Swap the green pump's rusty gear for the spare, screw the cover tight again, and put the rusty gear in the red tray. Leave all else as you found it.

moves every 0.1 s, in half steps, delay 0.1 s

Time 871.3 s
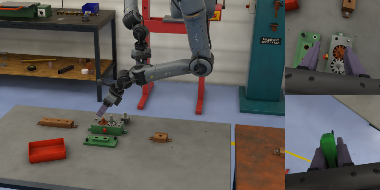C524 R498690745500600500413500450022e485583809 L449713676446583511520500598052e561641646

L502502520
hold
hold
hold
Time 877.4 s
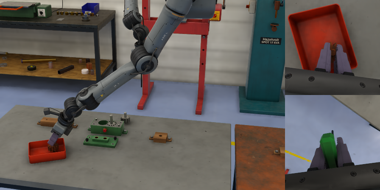C524 R498690745500600500413500450022e485583809 L397730632448585510520500598013e501634637

hold
hold
L499500502500500500537
hold
hold
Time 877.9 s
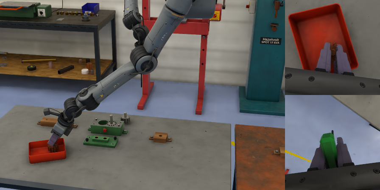C524 R498690745500600500413500450022e485583809 L397731632448585510520500598013e501634637

hold
hold
hold
hold
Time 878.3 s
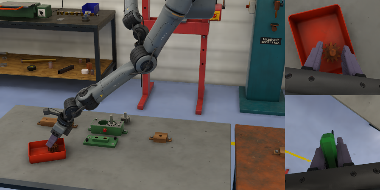C524 R498690745500600500413500450022e485583809 L397730632448585510520500598049e501634637

hold
L501492498
L501478498
L502458504
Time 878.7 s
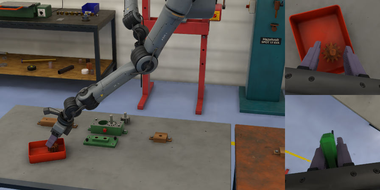C524 R498690745500600500413500450022e485583809 L397729632448585510520500598050e501634637

L507434509500502500500
L523432523500504500500e560522531
L547448542500506500500e575524531
L566472558500510500500e584522520
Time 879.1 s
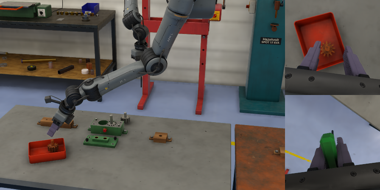C524 R498690745500600500413500450022e485583809 L401716636448585511522500598050e511638643

L574490567500512500500e584520508
L577498569500512500500e582516502
L578502572500512500500e580512499
L576502571500512500500e574506497
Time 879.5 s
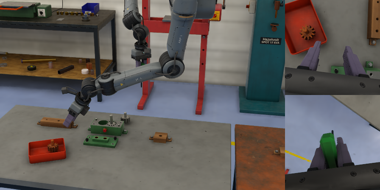C524 R498690745500600500413500450022e485583809 L417713651449585515530501595050e530643646

L577502569500512500500e572502496
L577500569500514500500e569498501
L579502570501514498500e565494504
L576502571503512499500e561494495
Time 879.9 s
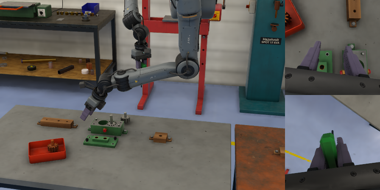C524 R498690745500600500413500450022e485583809 L435713666451585520539501592050e547643646

L576500571502512501500e560492494
L577500569500512500500e556490501
L577500569500512500500e552486503
L577500569500512500500e547486503
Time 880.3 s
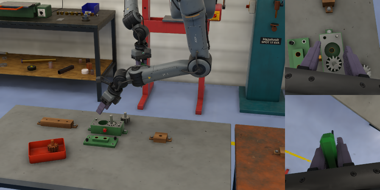C524 R498690745500600500413500450022e485583809 L452713682453585525547500588050e560641645

L577502569500512500500e545486503
L576502568500512500500e538488499
L572504566500512500500e529490490
L558512551500508500500e518494492
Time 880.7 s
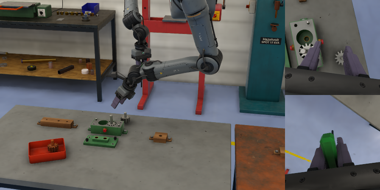C524 R498690745500600500413500450022e485583809 L469713698456585529555501583050e570638645

L531524526500504500500
L511522509
L501510503
hold
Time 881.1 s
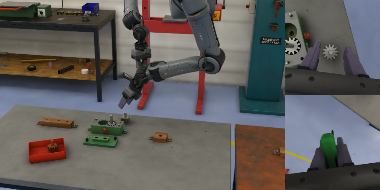C524 R498690745500600500413500450022e485583809 L476717703456585530558501582050e572637645

hold
L501516498500500500486
L501530498
L501536498501498498500
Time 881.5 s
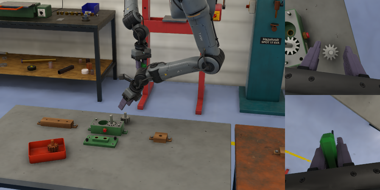C524 R498690745500600500413500450022e485583809 L476720703456585530558501582050e572638645

L500536500
L500534500
L500530500
L501526498e486506496
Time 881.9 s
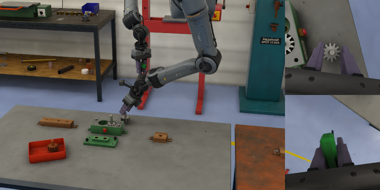C524 R498690745500600500413500450022e485583809 L476728703457585530557500582036e569638646

L500522500
hold
hold
L500500500
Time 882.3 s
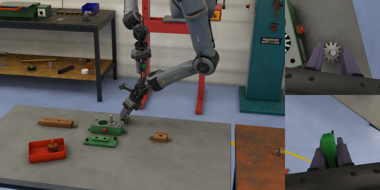C524 R498690745500600500413500450022e485583809 L476731703457585530557500582036e567639646

hold
hold
hold
L500500500500500500464
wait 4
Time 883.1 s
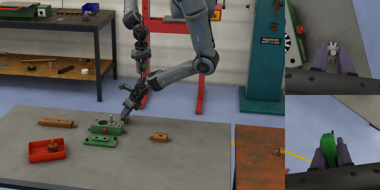C524 R498690745500600500413500450022e485583809 L476732703457585530557500582016e567639646

hold
L500494500
L500484500
L499466502
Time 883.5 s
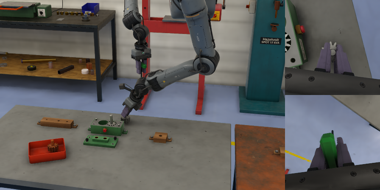C524 R498690745500600500413500450022e485583809 L476731702457585530557500582013e567639646

L499450502
L498434499e526492492
L497422498e525492489
L487424490499494502500e518494497
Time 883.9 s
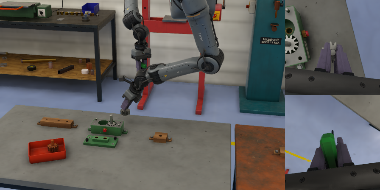C524 R498690745500600500413500450022e485583809 L476719702457585530557500582013e571638645

L469432477499486502500e507496504
L446448461502478501500e484506500
L428472448502470501500e464514502
L420492439500466500500e455516506
